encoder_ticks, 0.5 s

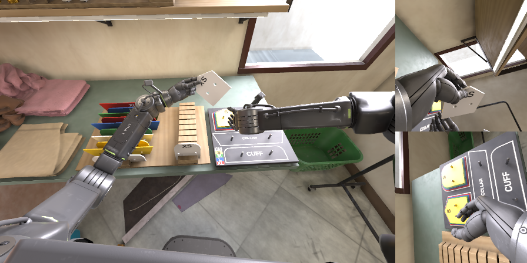R joints 98 35 -119 112 36 -61 -129, 587 -96 151, 83 48 -28, 7 -58 -81, 24, tips 13 21 104, 18 58 105, 4 58 105, -11 58 102, -23 60 92. L joints 34 22 -27 84 -61 36 -143, 607 39 268, -10 -91 39, -96 20 22, 0, tips 13 -34 104, 20 -45 105, 5 -44 105, -8 -35 47, -18 -35 42. Torso joints 719. Base. Head 4 51. Camera 130 5 583, 63 5 -78, 8 -100 0
3161,2446,691,3328,2454,1353,581,24,13,21,104,18,58,105,4,58,105,-11,58,102,-23,60,92,2438,2294,1742,2999,1357,2457,424,0,13,-34,104,20,-45,105,5,-44,105,-8,-35,47,-18,-35,42,719,0,0,2048,2098,2628

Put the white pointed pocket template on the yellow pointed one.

3113,2522,646,3395,2062,1364,619,25,13,21,104,18,58,105,4,58,105,-11,58,102,-23,60,92,2438,2257,1751,2971,1384,2449,440,0,18,-68,82,15,-26,95,4,-27,93,-8,-35,47,-18,-35,42,719,0,0,2048,2099,2628
